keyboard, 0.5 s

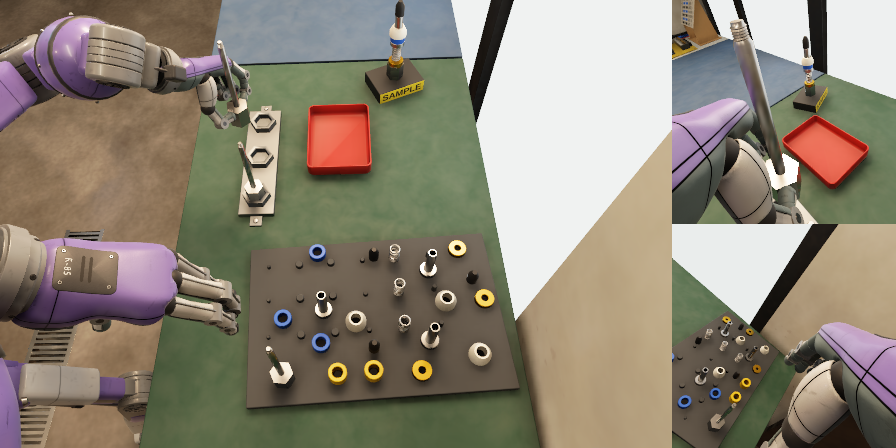R -177 424 162, 0 100 0, 99 0 17, 96, tips 15 -12 123, 21 106 124, 4 106 125, -13 107 122. L -183 597 574, 35 93 -14, -37 0 -93, 16, tips 17 -25 107, 17 -67 108, 6 -45 63, -10 -42 56. Base. Camera 806, -3 86 51, 100 4 0

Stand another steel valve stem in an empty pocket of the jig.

L> a36 f95 w52 q13 x15
